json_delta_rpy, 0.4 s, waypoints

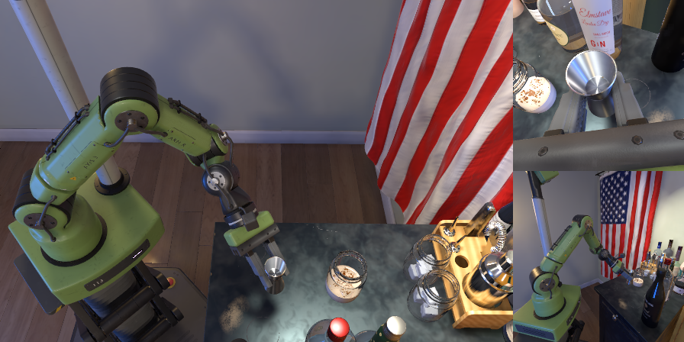R 433 248 151, 80 -12 -58, -15 -99 0, 32. Camera 663 -15 927, -45 43 -78, 69 72 -1

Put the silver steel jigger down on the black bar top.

{"arm": {"position": {"x": -22.3, "y": -50.7, "z": -70.1}, "rotation": {"roll": -0.2, "pitch": 0.3, "yaw": -4.8}, "grip": 0.01}}
